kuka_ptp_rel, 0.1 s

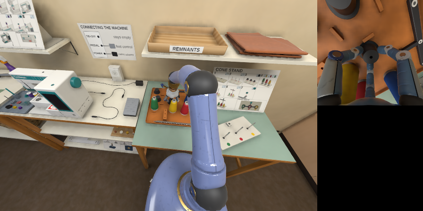R joints -15 39 -1 88 -3 41 78, 615 127 832, 20 0 -98, 46 -88 9, 36, tips 0 -26 147, 23 13 146, -22 13 147. Torso joints 450. Base. Camera 17 160 1470, 64 7 -77, 11 -99 0

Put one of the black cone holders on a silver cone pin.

PTP_REL {A1 0.00, A2 -0.09, A3 0.00, A4 -0.03, A5 0.00, A6 0.12, A7 -0.01}
GRIP(18.3)
SET_thumb({thumb_x 0.0, thumb_y 3.2, thumb_z -1.5})
SET_index({index_x -4.3, index_y -2.5, index_z -2.0})
SET_middle({middle_x 3.6, middle_y -2.2, middle_z -2.0})
